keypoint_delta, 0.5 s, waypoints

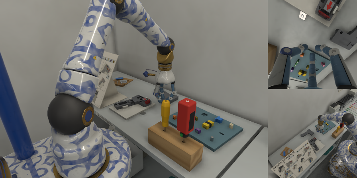R 123 418 791, -1 100 2, 79 -1 61, 22, tips 0 -23 146, 15 9 147, -15 8 147. Base. Camera 1303, -2 42 91, 100 5 0

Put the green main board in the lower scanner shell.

R576515388504501501499501493t500501500i500500500m500500500
